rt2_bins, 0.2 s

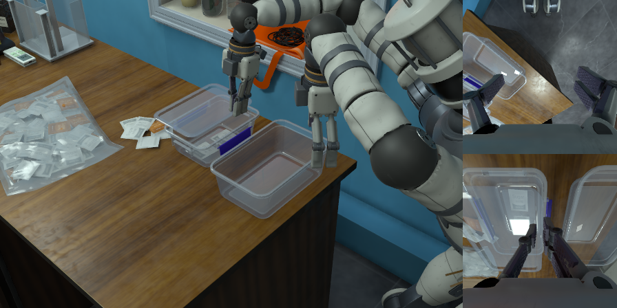R 490 -358 891, 12 9 -99, -70 71 -2, 11. L 344 -12 1016, 0 0 -100, 0 100 0, 120. Camera 511 858 1671, 0 -79 -61, -100 3 -4

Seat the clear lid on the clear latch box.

0 128 126 127 128 128 128 239 128 128 128 128 128 128 0
